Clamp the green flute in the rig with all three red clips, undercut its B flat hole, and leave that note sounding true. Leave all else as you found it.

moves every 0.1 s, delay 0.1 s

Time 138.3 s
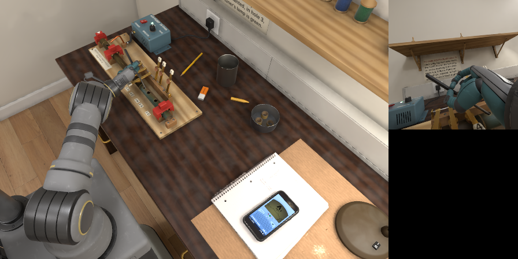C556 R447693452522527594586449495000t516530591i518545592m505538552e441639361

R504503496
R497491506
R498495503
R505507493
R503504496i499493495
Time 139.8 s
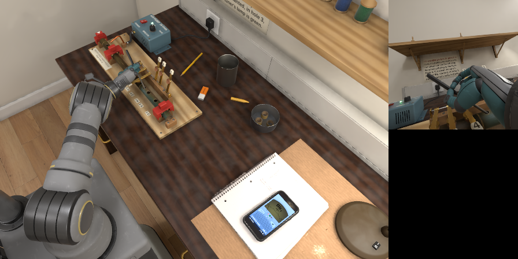C556 R447693451522527594586449495000t516530590i516546592m505538552e442639361

R505507493i501493495
R503504496
R496492506t501507497i501493496
R498495503t502508496i502492495
R505507492t501510495i502490494
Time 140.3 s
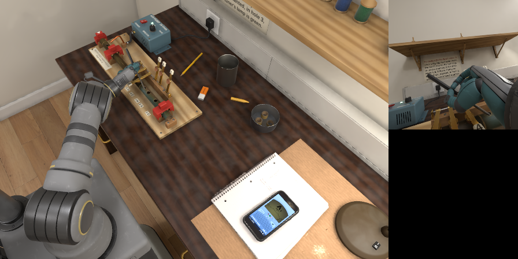C556 R447693451522527594586449495000t517530590i517546592m505538552e441638361

R504504496t501507497i501493496
R497492506i499492495
R498495503
R505507493i501493495
R503503496
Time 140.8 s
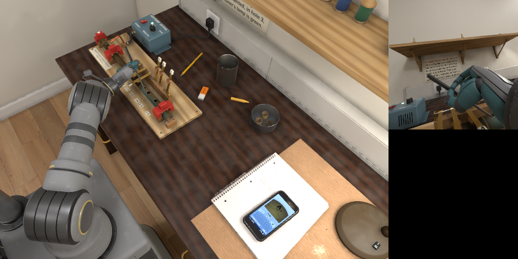C556 R448694450522528594586449495000t516530590i516546592m505538552e441639361

R496491506
R498495503t501508496i502491495
R505507492t501507496i502492495e506504500
R504505495t501506497i502493496
R497492505i501493495
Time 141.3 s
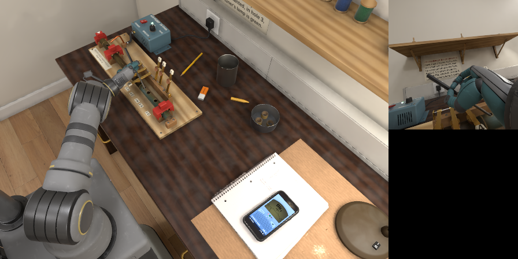C556 R448695450522528594586449495000t517530590i518546592m505538552e442639361

R495490507i499492495
R500499499
R505507493
hold
R504504496t501507496
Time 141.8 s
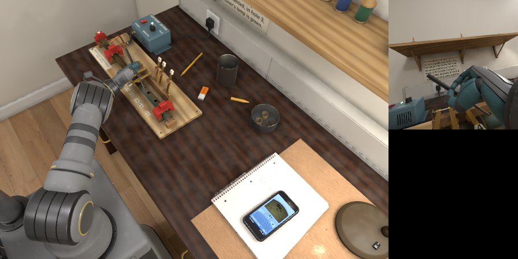C556 R448694450521527594586449495000t516530590i515546592m505538552e443639361

R502501498t501509495i502491494
Rt501507497i502493496
hold
R500498500i501492495
R496493505
